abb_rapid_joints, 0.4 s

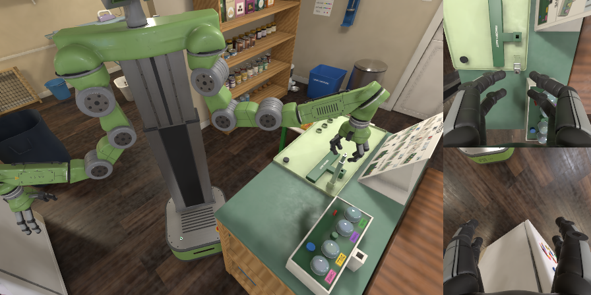R joints 75 -6 45 79 106 164 37, 189 -583 106, 0 0 -100, 100 -10 0, 126, tips 18 -74 147, 18 74 147, -18 74 147, -18 -74 147. L joints 59 18 70 29 113 151 -94, 336 651 240, -3 6 -100, 87 49 0, 39, tips 19 28 146, 18 -27 146, -18 -27 146, -18 27 146. Torso joints 696. Base. Camera 801 99 853, -72 11 -69, 22 97 -8
T_ROB_R: MoveAbsJ [74.5,-6.2,44.9,79.4,105.7,164.3,36.7], vmax, fine, tool0;
T_ROB_R: g_MoveTo 126.1;
T_ROB_R: Set_thumb [18.4,-73.8,146.7];
T_ROB_R: Set_index [18.4,73.7,146.7];
T_ROB_R: Set_middle [-18.4,73.7,146.7];
T_ROB_R: Set_ring [-18.4,-73.7,146.7];
T_ROB_L: MoveAbsJ [59.0,17.6,69.6,28.9,113.4,151.1,-93.9], vmax, fine, tool0;
T_ROB_L: g_MoveTo 38.6;
T_ROB_L: Set_thumb [18.5,27.6,146.3];
T_ROB_L: Set_index [18.4,-27.0,146.4];
T_ROB_L: Set_middle [-18.4,-27.0,146.4];
T_ROB_L: Set_ring [-18.4,27.2,146.4];
Set_torso [695.9];
Set_base [0.0,0.0,0.0];

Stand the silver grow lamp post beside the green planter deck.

T_ROB_R: MoveAbsJ [74.5,-6.1,44.5,79.6,105.8,164.1,36.9], vmax, fine, tool0;
T_ROB_R: Set_middle [-18.4,73.6,146.7];
T_ROB_R: Set_ring [-18.4,-73.6,146.7];
T_ROB_L: MoveAbsJ [59.1,14.4,65.6,32.6,120.1,143.1,-87.2], vmax, fine, tool0;
T_ROB_L: g_MoveTo 32.3;
T_ROB_L: Set_thumb [18.5,24.8,146.4];
T_ROB_L: Set_index [18.4,-24.6,146.3];
T_ROB_L: Set_middle [-18.4,-24.8,146.2];
T_ROB_L: Set_ring [-18.4,24.2,146.3];
Set_torso [696.7];
Set_base [0.0,0.1,0.0];
